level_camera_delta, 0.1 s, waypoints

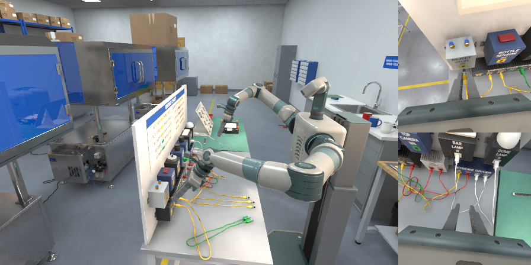R 150 566 1479, -34 94 4, 12 0 99, 30. L -101 600 792, -61 79 8, 13 0 99, 12. Base. Camera 1623, 0 35 94, 100 0 0

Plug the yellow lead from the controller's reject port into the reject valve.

R500501500 L491500501499501500488 B500500500
